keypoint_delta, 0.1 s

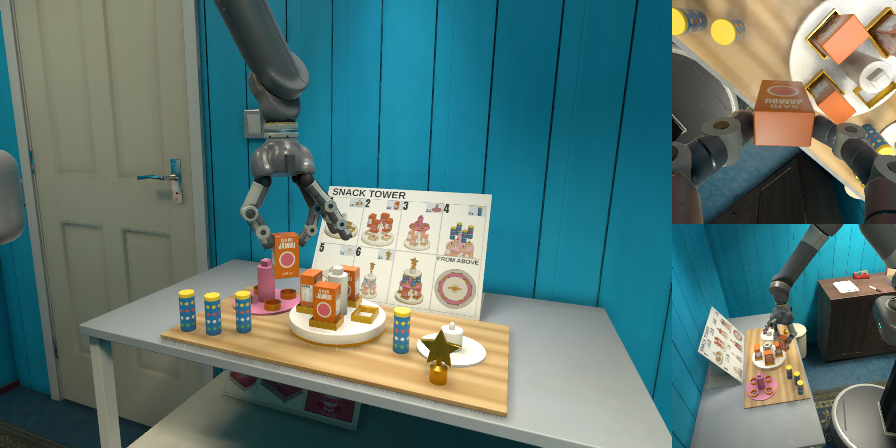R -92 178 783, 3 100 1, 94 -3 35, 42, tips 0 -35 176, 30 107 170, 0 30 178, -30 107 170. Camera 393, 0 19 98, 100 -1 0

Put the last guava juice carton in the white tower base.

R531488507516499499482500503t500505499i500498501m500494499r500497501
